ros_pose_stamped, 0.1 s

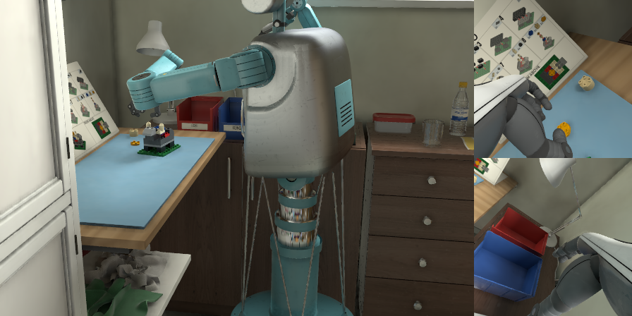R 300 -468 284, 0 0 -100, 100 0 0, 96, tips 15 -12 123, 21 106 124, 4 106 125. L 544 66 96, -1 0 -100, -98 -22 1, 23, tips 17 -21 106, 17 -73 108, 6 -44 74. Base. Camera -590 1696 557, 41 -86 -29, -90 -43 0
right_pose: {position: {x: 0.3000, y: -0.4676, z: 0.2841}, orientation: {x: 0.707, y: 0.707, z: -0.001, w: 0.000}}
right_gripper: {position: 0.0960}
right_thumb: {thumb_x: 0.0150, thumb_y: -0.0120, thumb_z: 0.1231}
right_index: {index_x: 0.0212, index_y: 0.1056, index_z: 0.1243}
right_middle: {middle_x: 0.0041, middle_y: 0.1063, middle_z: 0.1253}
left_pose: {position: {x: 0.5437, y: 0.0658, z: 0.0962}, orientation: {x: 0.781, y: -0.624, z: -0.006, w: 0.003}}
left_gripper: {position: 0.0226}
left_thumb: {thumb_x: 0.0167, thumb_y: -0.0206, thumb_z: 0.1065}
left_index: {index_x: 0.0169, index_y: -0.0730, index_z: 0.1077}
left_middle: {middle_x: 0.0060, middle_y: -0.0435, middle_z: 0.0740}
base: {forward: 0.0000, left: 0.0000, turn_left: 0.000}

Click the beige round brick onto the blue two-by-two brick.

right_pose: {position: {x: 0.3000, y: -0.4677, z: 0.2839}, orientation: {x: 0.707, y: 0.707, z: 0.000, w: 0.000}}
left_pose: {position: {x: 0.6010, y: 0.0322, z: 0.0712}, orientation: {x: 0.808, y: -0.589, z: -0.002, w: 0.001}}
left_gripper: {position: 0.0229}
left_thumb: {thumb_x: 0.0166, thumb_y: -0.0204, thumb_z: 0.1067}
left_index: {index_x: 0.0169, index_y: -0.0731, index_z: 0.1078}
left_middle: {middle_x: 0.0060, middle_y: -0.0435, middle_z: 0.0741}
base: {forward: 0.0000, left: 0.0001, turn_left: 0.000}
